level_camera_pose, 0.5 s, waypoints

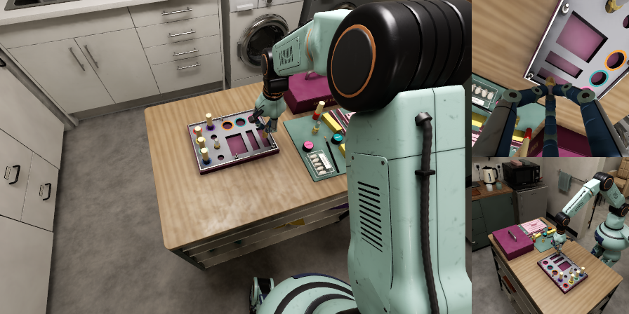R 106 598 486, 0 100 1, -31 0 95, 9, tips 0 -13 146, 11 6 146, -10 6 146. Base. Head 7 59. Camera 701, 0 85 52, 100 0 0
R527649372500600501469500595009t500500500i500500500m500500500 B500500500 E500500

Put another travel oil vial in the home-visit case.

R498649358500600500469500595000t500510495i487493492m513492492
